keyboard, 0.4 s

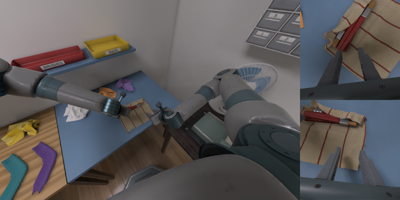R 7 602 397, -41 68 60, 82 0 57, 45. L -176 584 385, -1 89 46, 96 14 -24, 39. Base. Head -23 49. Camera 650, 0 76 65, 100 0 0

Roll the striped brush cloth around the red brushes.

L> a14 r6 w24 k7 e14 j1 x3
